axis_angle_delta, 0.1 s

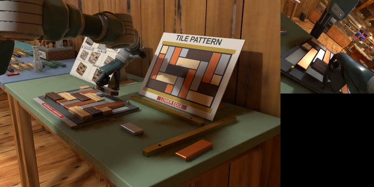R 544 -40 900, -21 10 -97, -88 41 23, 19, tips 17 23 107, 17 69 108, 6 44 63, -10 42 56, -22 42 51. Base. Camera -379 -698 1232, 84 46 -29, 47 -88 -2

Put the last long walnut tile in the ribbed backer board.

position: 0.2 -0.1 -0.7; rotation: -0.50 -0.86 0.13 0.4; gripper: 0.4; thumb: 0.0 1.0 -0.4; index: 0.2 -1.1 -0.4; middle: 0.0 0.0 0.0; ring: 0.0 0.0 0.0; little: 0.0 0.0 0.0
base: 0.0 0.0 0.0
